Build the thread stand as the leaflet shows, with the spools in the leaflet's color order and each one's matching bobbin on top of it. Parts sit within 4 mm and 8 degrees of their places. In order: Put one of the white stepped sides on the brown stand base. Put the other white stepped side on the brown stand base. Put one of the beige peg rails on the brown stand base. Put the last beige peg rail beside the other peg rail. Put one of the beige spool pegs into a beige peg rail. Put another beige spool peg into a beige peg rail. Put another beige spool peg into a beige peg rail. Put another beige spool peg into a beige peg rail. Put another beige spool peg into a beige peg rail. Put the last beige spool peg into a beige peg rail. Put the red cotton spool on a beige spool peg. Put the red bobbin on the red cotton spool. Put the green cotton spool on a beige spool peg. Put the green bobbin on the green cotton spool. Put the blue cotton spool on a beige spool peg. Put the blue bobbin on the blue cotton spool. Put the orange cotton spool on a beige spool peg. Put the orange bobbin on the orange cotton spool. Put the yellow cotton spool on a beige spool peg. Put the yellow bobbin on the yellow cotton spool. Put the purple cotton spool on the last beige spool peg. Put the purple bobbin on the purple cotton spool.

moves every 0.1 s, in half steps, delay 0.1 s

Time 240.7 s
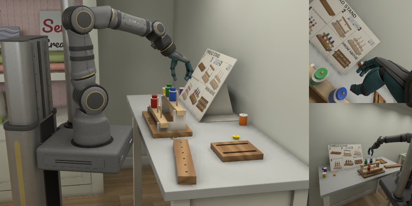C515 R527568598502600501598498518032t512516604i521561605m506561605e439510543

hold
hold
R506482495t500497500i499503500m500503500
R518470487500498500500t500493500i499508500m500508500
R549480471498492501500t500493500
R583506452497484500500i500505500
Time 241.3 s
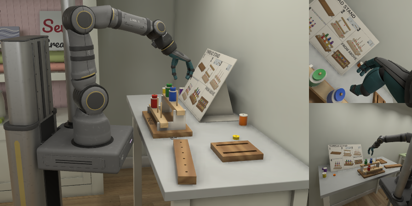C515 R528566598502600501598498518038t512514604i520564605m506565605e439510543

R613536447494472500500
R628554452493460498500
R634560468490448495500
R634558484489438494500
R628554498489432491500
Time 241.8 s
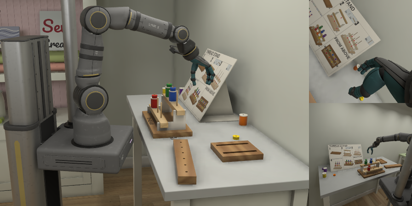C515 R546570590501600498594500535047t512509604i520569605m506569605e454510549

R621548509489430491500
R612544519491428489500
R606544524492428488500
R601552528492428488500
R597562527495432488500
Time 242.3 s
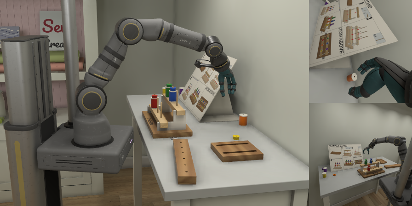C515 R575582591510599492562500578047t512509604i520569605m506569605e482521554

R581574523496442490500
R561578516498456491500
R535570510500472494500
R517552504
R506530500
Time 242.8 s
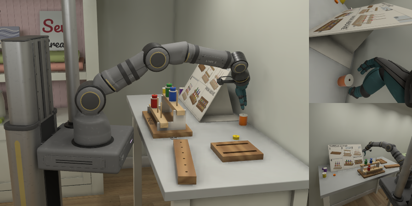C515 R591596596519598494527501596047t512509604i520569605m506569605e502543554

R503512500500498497500
hold
hold
hold
R499498498
